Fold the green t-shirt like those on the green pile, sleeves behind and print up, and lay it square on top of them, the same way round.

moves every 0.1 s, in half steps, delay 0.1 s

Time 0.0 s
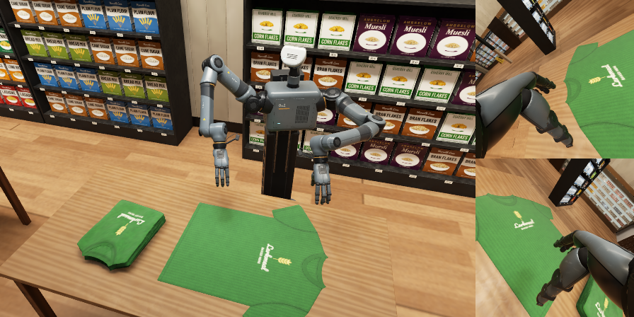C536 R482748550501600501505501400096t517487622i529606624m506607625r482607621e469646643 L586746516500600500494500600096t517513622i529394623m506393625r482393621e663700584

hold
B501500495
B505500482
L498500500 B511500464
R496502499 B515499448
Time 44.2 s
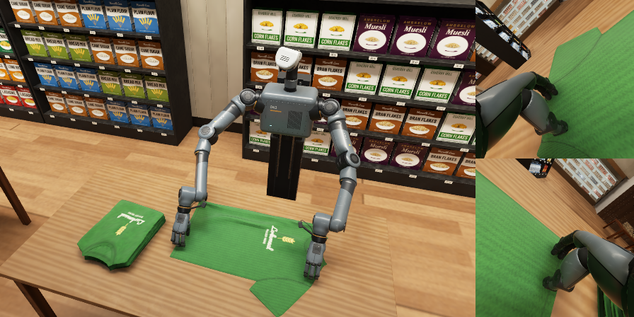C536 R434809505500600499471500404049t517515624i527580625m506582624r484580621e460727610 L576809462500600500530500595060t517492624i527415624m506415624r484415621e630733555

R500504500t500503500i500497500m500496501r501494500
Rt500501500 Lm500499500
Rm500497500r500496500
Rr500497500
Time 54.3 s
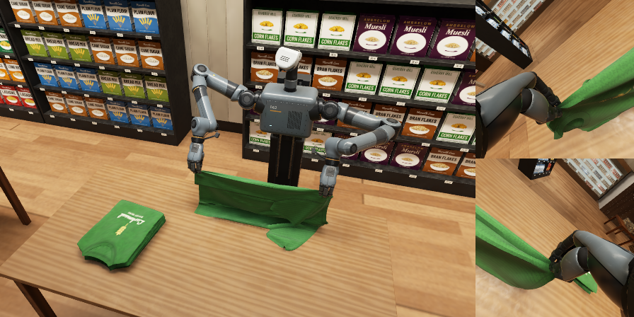C536 R451748563503600508470508405000t518545620i525560625m506558626r487550621e449667668 L594748517503600508529491595000t516465624i524449625m506447626r487452621e679700577

hold
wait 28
R499506496502500500500 L499506496
R496512489 L497512491502500500500
R494516487 L496516487
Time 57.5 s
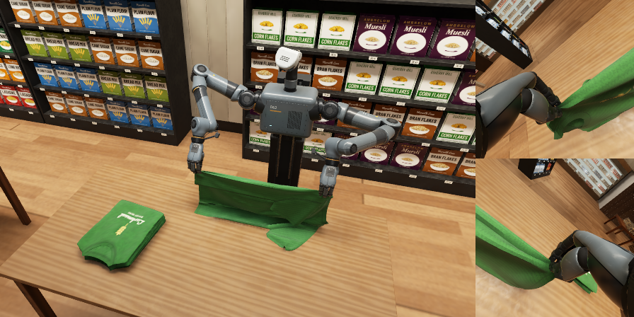C536 R451748563503600508470509405000t518545620i525560625m506558626r487550621e448668668 L593748517503600508529491595000t516465624i524449625m506447626r487452621e679701576

R494518487 L495518485
R496520487 L495518485
R495520485502500500500 L495520485
R495522483 L495522483502500500500
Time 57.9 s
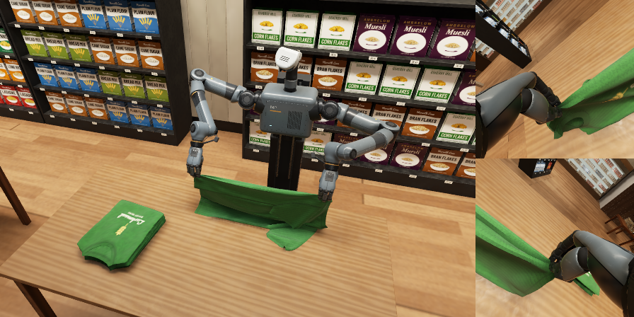C536 R450752560503600509471509405000t518545620i525560625m506558626r487550621e446673665 L592752514503600509529490595000t516465624i524449625m506447626r487452621e677704574

R493524482 L495522483
R493526482502500498500 L495524481
R493526481 L494526479500500498500
R494526479 L494526479
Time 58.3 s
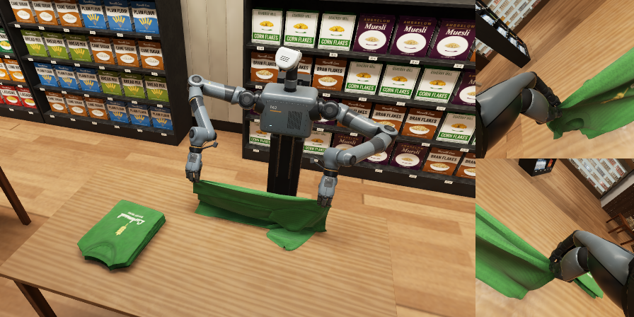C536 R448758556503599510471511405000t518545620i525560625m506558626r487550621e443681661 L591757510503599510530489595000t516465624i524449625m506447626r487452621e675708572

R494528479 L492528478502500500500
R494528479502500500500 L492528478502500500500
R492530476e495528473 L494530477
R492530474e494528475 L494532475
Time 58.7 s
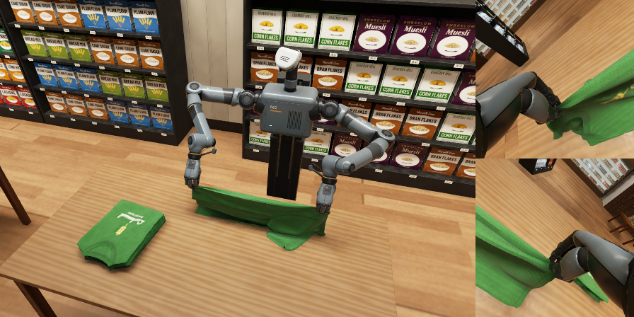C536 R447764551504599512471512405000t518545620i525560625m506558626r487550621e441689656 L590763505504599512529488595000t516465624i524449625m506447626r487452621e671713569

R492530474502500500500 L492530474502500500500e480520488
R492532478 L492530474e478524488
R492534474500500498500 L492534476502500498500
R490530474 L492530474
